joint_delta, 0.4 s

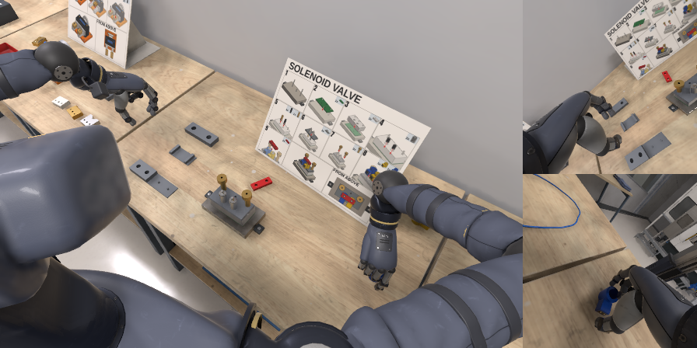R joints 93 59 -124 97 -72 91 29, 373 -372 22, 0 0 -100, -100 -7 0, 45, tips 15 6 124, 15 88 125, 6 44 74, -10 40 66, -22 39 60. L joints 123 63 -119 108 96 -50 15, 543 254 250, 0 0 -100, -86 50 0, 38, tips 16 -20 124, 24 -73 125, 6 -74 125, -10 -40 66, -21 -39 60. Torso joints 756. Base. Camera 22 -191 799, 59 16 -79, 23 -97 -3

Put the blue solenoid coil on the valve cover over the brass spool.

R500500500501500500500491t500506500i500494500m500500500r500500500l500500500 L500500500500500500500499t500500500i500500500m500500500r500500500l500500500
